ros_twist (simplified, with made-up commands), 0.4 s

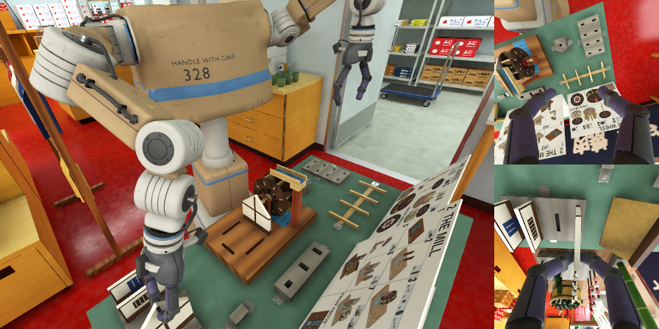R 505 -325 153, 9 -29 -95, 96 27 1, 2, tips 0 -9 145, 0 9 146. L 321 309 362, 0 0 -100, 0 100 0, 66, tips 0 42 146, 0 -41 146. Base. Camera 781 -278 597, -74 39 -55, 49 87 -4

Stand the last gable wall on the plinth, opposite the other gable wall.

right_twist: {linear: {x: -0.111, y: 0.146, z: 0.073}, angular: {x: 0.16, y: 0.08, z: 1.06}}
right_gripper: {position: 0.000}
right_thumb: {thumb_x: 0.000, thumb_y: 0.000, thumb_z: 0.000}
right_index: {index_x: 0.000, index_y: 0.000, index_z: 0.000}
left_twist: {linear: {x: 0.000, y: 0.000, z: 0.000}, angular: {x: 0.00, y: 0.00, z: 0.00}}
left_gripper: {position: 0.066}
left_thumb: {thumb_x: 0.000, thumb_y: 0.000, thumb_z: 0.000}
left_index: {index_x: 0.000, index_y: 0.000, index_z: 0.000}
cmd_vel: {linear: {x: 0.000, y: 0.000}, angular: {z: 0.000}}
